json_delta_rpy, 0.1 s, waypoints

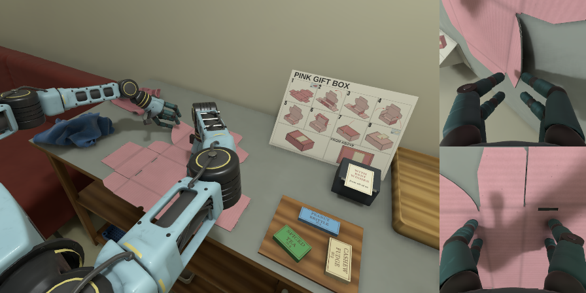R 593 -71 15, 1 0 -100, -100 2 -1, 112, tips 19 -63 131, 19 65 131, -19 65 131, -19 -62 132. L 729 155 56, 52 -49 -70, -13 76 -63, 26, tips 19 21 131, 19 -21 131, -19 -21 131, -19 21 131. Base. Camera 63 -389 614, 70 34 -63, 48 -88 5

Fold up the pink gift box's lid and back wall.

{"right": {"position": {"x": -0.4, "y": 0.1, "z": -8.7}, "rotation": {"roll": -0.5, "pitch": 0.5, "yaw": -0.2}, "grip": 0.98, "thumb": {"thumb_x": 0.0, "thumb_y": 0.0, "thumb_z": 1.0}, "index": {"index_x": 0.0, "index_y": -2.5, "index_z": 1.0}, "middle": {"middle_x": 0.0, "middle_y": -2.4, "middle_z": 1.0}, "ring": {"ring_x": 0.0, "ring_y": -0.9, "ring_z": -0.3}}, "left": {"position": {"x": 1.2, "y": -21.1, "z": -17.8}, "rotation": {"roll": 0.2, "pitch": 0.1, "yaw": 0.1}, "thumb": {"thumb_x": -0.1, "thumb_y": 0.4, "thumb_z": -0.6}, "index": {"index_x": 0.0, "index_y": 0.1, "index_z": 0.1}, "middle": {"middle_x": 0.0, "middle_y": 0.1, "middle_z": 0.1}, "ring": {"ring_x": 0.0, "ring_y": -0.1, "ring_z": 0.1}}, "base": {"forward": 0.2, "left": 0.1, "turn_left": 0.0}}
